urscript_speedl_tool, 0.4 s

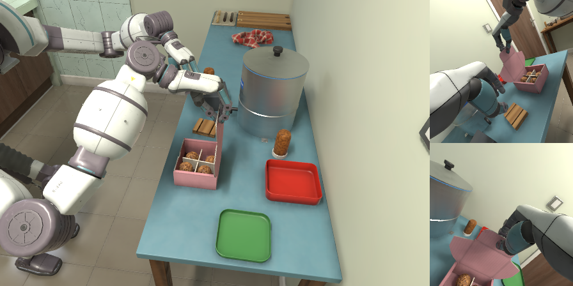R 28 514 674, 40 91 -6, 91 -40 -11, 0, tips 22 48 153, 30 67 154, 6 67 155. L -75 580 925, 26 93 -27, -63 38 68, 26, tips 21 -35 153, 30 -81 154, 6 -81 154. Base. Camera 759, 2 68 73, 100 -4 0

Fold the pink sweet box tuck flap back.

speedl(in_tool([-0.001, -0.026, 0.002, -0.67, 0.00, 0.03]), a=5) # right
rq_move(255) # right
set_thumb([0.000, 0.000, 0.000]) # right
set_index([0.000, 0.000, 0.000]) # right
set_middle([0.000, 0.000, 0.000]) # right
speedl(in_tool([0.000, 0.000, 0.000, 0.00, 0.00, 0.00]), a=5) # left
rq_move(200) # left
set_thumb([0.000, 0.000, 0.000]) # left
set_index([0.000, 0.000, 0.000]) # left
set_middle([0.000, 0.000, 0.000]) # left
set_base([0.000, 0.000, 0.000])
